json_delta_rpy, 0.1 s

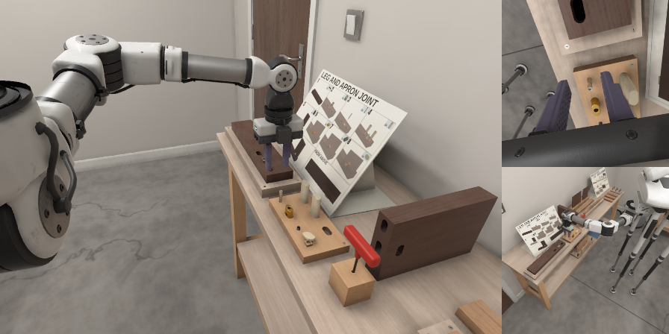R 765 130 116, 0 0 -100, 90 -43 0, 36. Base. Camera 274 -323 507, 57 64 -52, 74 -67 -2

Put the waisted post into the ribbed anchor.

{"arm": {"position": {"x": -5.0, "y": -8.8, "z": -6.2}}}
